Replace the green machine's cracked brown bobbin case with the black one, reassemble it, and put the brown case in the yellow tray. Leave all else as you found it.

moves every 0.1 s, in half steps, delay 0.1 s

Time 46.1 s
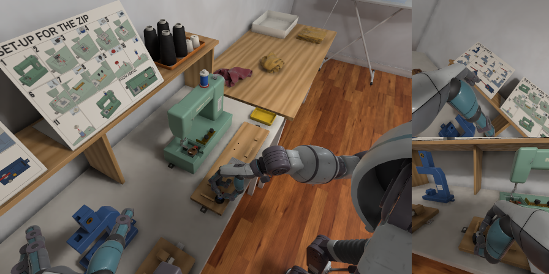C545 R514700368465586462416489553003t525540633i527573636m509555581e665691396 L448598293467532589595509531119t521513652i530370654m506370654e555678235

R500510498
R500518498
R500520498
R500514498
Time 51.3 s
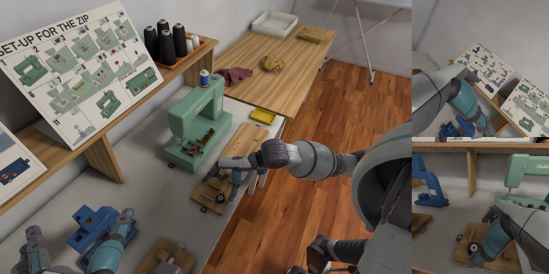C545 R512694374463586465421491561064t522500653i522616656m509554593e661691395 L448598293467532589595509531119t521513652i530370654m506370654e555678235

R495488526502524494500t500510500i500496498e479506473
R495490526502526494500t500510500i500497498e476500495
R493488528502526494500t500511500i500496499e470496513
R493490528500526494500t500510500i500493500e470498511
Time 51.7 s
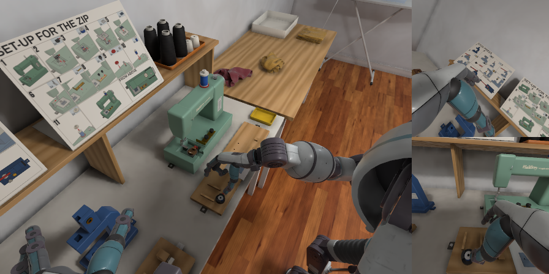C545 R511692380461588472433493574049t522513653i522611655m509554593e656691393 L448598293467532589595509532119t521513652i530370654m506370654e555678235

R495490526500524492500t500510500i500491500e468496511
R495488526500524492500t500509500i500490500e467492519
R493488528502524494500t500508500i500489500e464494511
R493490526502526494500t500508500i500489500e466500491
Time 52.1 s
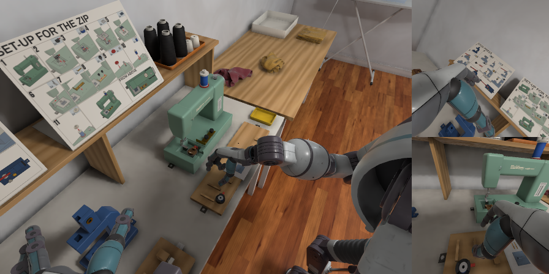C545 R509690387460589480448497586029t522526653i522596655m509554593e650690395 L448598293467532589595509531119t521513652i530370654m506370654e555678235

R493490524500526494500t500508500i501489500
R493488526500524494500t500509500i501490500
R495490526502524492500t500503500i501490500
R495490528502524492500t500503500i500495500
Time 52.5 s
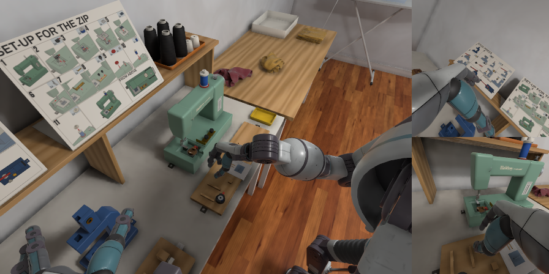C545 R508687392461591486462498592015t522534654i523585655m509554593e643691391 L448598293467532589595509532119t521513652i530370654m506370654e555678235

R493488526500526494500t500503500i500495500
R493490526500526494500t500503499i500497499
R493490526502526494500t500501500i500499500
R493490526502524492500t500502500i500498500e458492491
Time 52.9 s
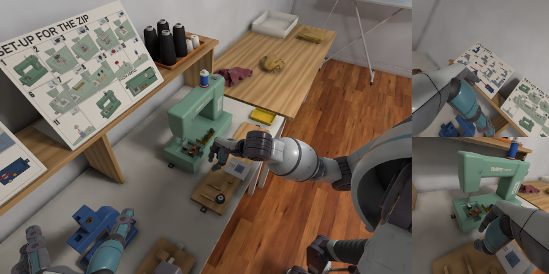C545 R507685398462592492479500598010t522536653i523580654m509555593e636690386 L448598293467532589595509532119t521513652i530370654m506370654e555678235

R493488528502524492500t500506499i501494499m500500498e458490495
R493488528500524494500t499500500i500499500m499500500e456490491
R493490528500526494500t500498500m500500501e456490491
R487490528500528492500e448482514
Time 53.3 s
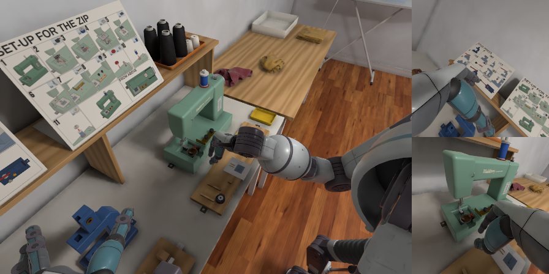C545 R506683404465594498496501600008t521538653i523578655m508554593e627689385 L448598293467532589595509532119t521513652i530370654m506370654e555678235

R473488537502530492500t500499500e435468546
R455492545502528492500e426456568
R433502546500518494500e427446584
R421508541e433440588
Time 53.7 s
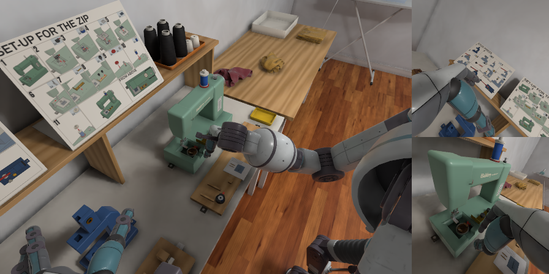C545 R497682412470595505515500599009t521537653i523579655m509555593e614680397 L448598293467532589594509532119t521513652i530370654m506370654e555678235

R433516532e454454559
R455516523e473476525
R478512511e490494504
R492504502500500502500
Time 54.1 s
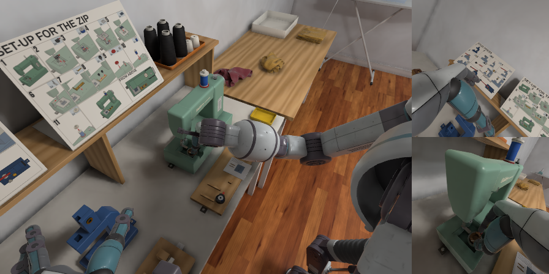C545 R487685418471595505516500599009t521537653i523579655m509555593e606674405 L448598293467532589595509532119t521513652i530370654m506370654e555678235

hold
hold
hold
R496508506500500502500
R490514510502500502500
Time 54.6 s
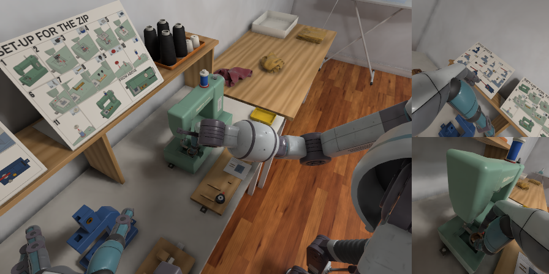C545 R487685418470595505516500599009t521537653i523579655m509555593e606674404 L448598293467532589595509531119t521513652i530370654m506370654e554678235

R492520510
R494518504
hold
R500504500
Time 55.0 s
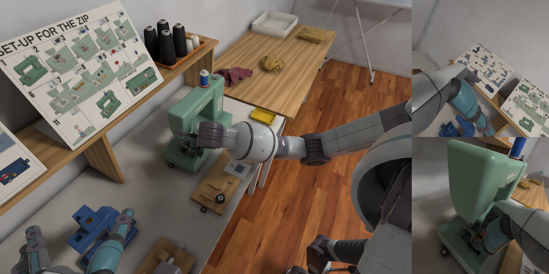C545 R485688419469595506516499599009t521537653i523579655m509555593e607674404 L448598293467532589595509531119t521513652i530370654m506370654e555678235

hold
hold
Rt499501500i500499500
Rt500504500i501495500
hold
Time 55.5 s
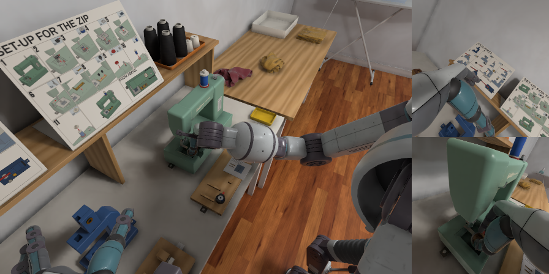C545 R486688419469595506516499599008t522538653i524578655m509555593e607675404 L448598293467532589595509531119t521513652i530370654m506370654e555678235

Rt500504500i501495500
Rt500505500i501494500
Rt499505500i500494500
Rt499505500i500494500
